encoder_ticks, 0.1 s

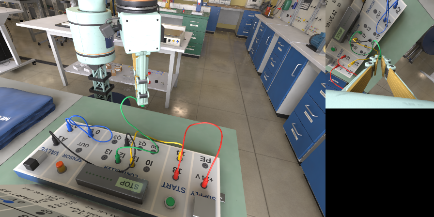R joints 51 58 67 4 56 96, 655 -748 983, 2 6 -100, -52 86 4, 11. Torso joints 226. Camera 808 -1166 1279, -15 78 -61, 97 25 8
2631,2712,2812,2092,2691,3136,11,226

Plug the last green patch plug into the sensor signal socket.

2624,2729,2803,1943,2698,3241,0,226
